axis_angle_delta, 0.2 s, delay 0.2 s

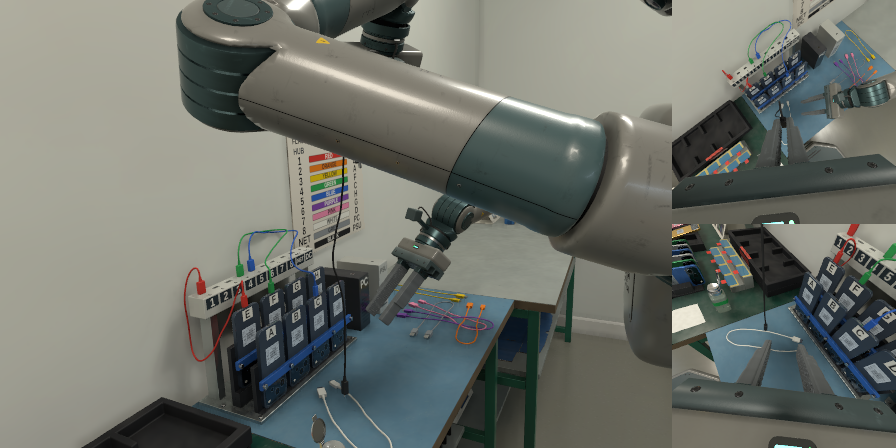R 555 -124 175, 42 57 -71, 81 -59 -1, 46. L 523 -4 514, 36 -21 -91, -50 -86 0, 10. Base. Camera 150 726 566, 49 -84 -21, -87 -49 -5

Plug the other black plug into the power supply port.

right rotation: 0.57 -0.25 -0.78 0.1
left position: 0.0 0.0 0.0; gripper: 0.0
base: 0.0 0.0 0.0
